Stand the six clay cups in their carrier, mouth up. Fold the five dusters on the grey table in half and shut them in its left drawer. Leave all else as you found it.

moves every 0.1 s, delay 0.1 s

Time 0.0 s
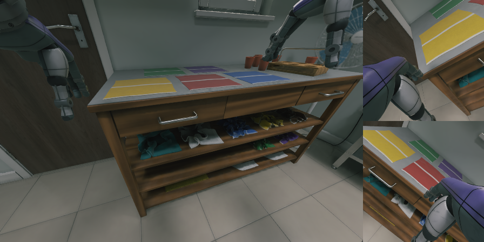C532 R560505323500600500459500591096t515488623i521606624m504606625r487607622e614490251 L446523308500600500541500409096t515512623i521394624m504394625r487393622e402505243 E476532

hold
R500499500 L500499500
R500496499e501499502 L500495500e501501503
R500491499e503496504 L500491499e502500504
R500486499e503491504 L500487499e503496503
R501483499e502485502 L501483499e504491502
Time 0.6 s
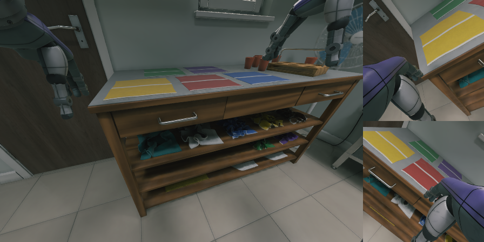C532 R560504323500600500459500591096t515488623i521606624m504606625r487607622e614491252 L446523309500600500541500409096t515512623i521394624m504394625r487393622e402507244 E476532

R501479499e502481501 L501479499e505488502
R500475500e501477501 L501475500e506484501
R500471500e500474500 L500471500e506481500
R500475500501500500500e501476499 L500475500501500500500e505482499
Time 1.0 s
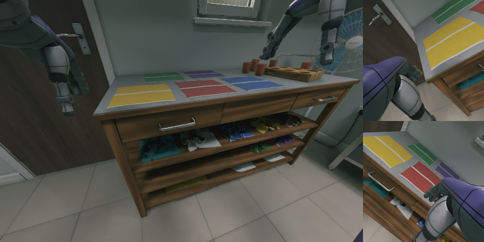C532 R559504325500600500459500591096t515488623i521606624m504606625r487607622e614492255 L445522311500600500541500409096t515512623i521394624m504394625r487393622e403510247 E476532

R500477499e502476498 L500476500e505481498
R500478500e502476498 L500478499e504481497
R500478500e501476498 L500477499e505480497
R500481500e501478499 L500481500e504483498
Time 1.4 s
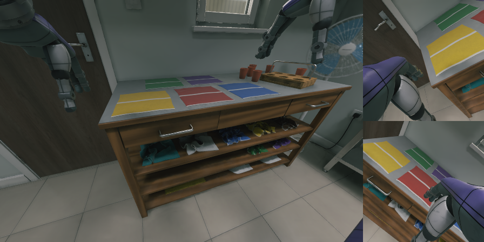C532 R558504328500600501459499591096t515488623i521606624m504606625r487607622e613491258 L444522314500600501541501409096t515512623i521394624m504394625r487393622e404512249 E476532

R500481500e502478499 L500481500e504482498
R500478500e502476498 L500479500e504481497
R500478500e501475498 L500478500e504480497
R500478500e501475498 L500478500e505480498
